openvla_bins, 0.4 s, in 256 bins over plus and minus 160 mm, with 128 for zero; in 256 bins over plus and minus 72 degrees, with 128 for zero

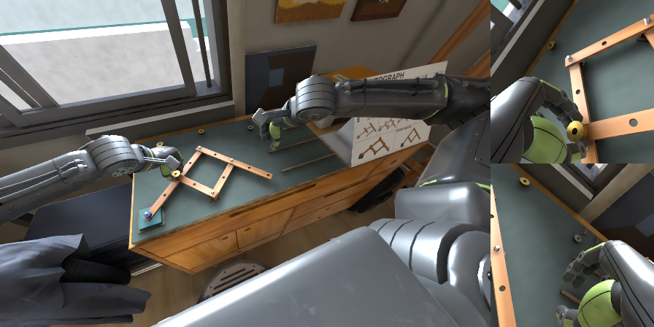R 77 -69 516, 0 63 78, -36 -73 59, 30, tips 15 24 124, 24 69 126, 6 69 125, -10 41 66, -21 39 59. L -227 33 535, 0 64 77, -14 76 -63, 20, tips 16 -27 124, 23 -62 125, 6 -62 125, -10 -40 65, -21 -39 59. Base. Head -21 51. Camera 493, 0 -63 -78

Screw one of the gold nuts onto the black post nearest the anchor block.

128 128 128 128 128 128 79 128 128 128 128 128 128 128 128 128 128 128 128 128 128 128 129 128 128 128 167 175 9 128 124 126 128 131 127 127 131 127 128 128 126 129 128 125 128 128 128 128 128
